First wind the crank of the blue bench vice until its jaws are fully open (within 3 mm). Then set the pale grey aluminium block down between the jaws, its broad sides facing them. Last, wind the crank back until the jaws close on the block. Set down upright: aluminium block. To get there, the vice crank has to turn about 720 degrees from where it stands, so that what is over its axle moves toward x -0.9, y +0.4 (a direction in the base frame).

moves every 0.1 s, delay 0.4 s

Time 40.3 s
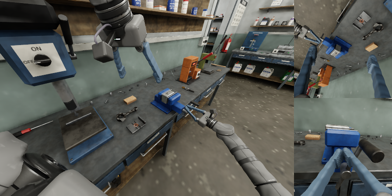C535 R571618388442500582579474556000e611617252 L495536332521589540407505538124e401481281 E526535

R540500454500500500540
R539500456500500500540
R534500462500500500540
R522499475501499500540
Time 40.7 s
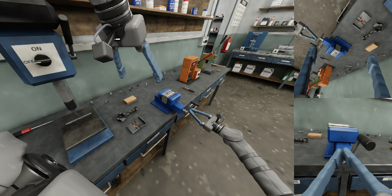C535 R578619379443500582579474555000e616617244 L495536332522589540407505538124e401481281 E526535

R511499487501499500540
R503500496500499501540
R501500500500500501540
R500500500500500500540
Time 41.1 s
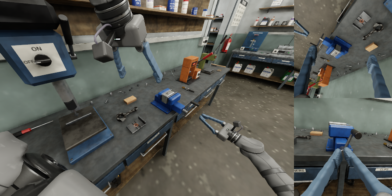C535 R591619365443501582579474555015e623617230 L495536332522589540408505538124e401481281 E526535

R500500500500500500540
R500500500500500500525
hold
hold
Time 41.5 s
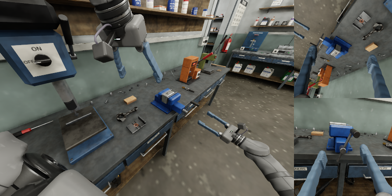C535 R592619363442500582579474556090e624617227 L495536332521589540407505538124e401481281 E526535

hold
hold
hold
hold
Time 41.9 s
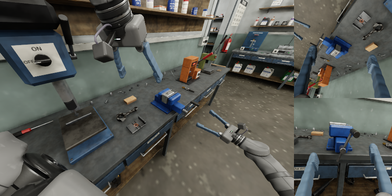C535 R592619363442500582579474556124e624617227 L495536332521589540407505538124e401481281 E526535

hold
hold
hold
hold
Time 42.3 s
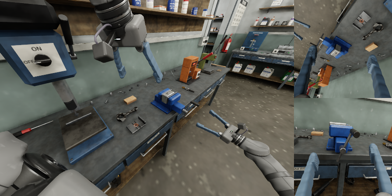C535 R592619363442500582579474556124e624617227 L495536332521589540407505538124e401481281 E526535

hold
hold
hold
hold
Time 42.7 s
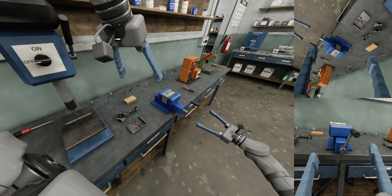C535 R592619363442500582579474556124e624617227 L495536332521589540407505538124e401481281 E526535

done
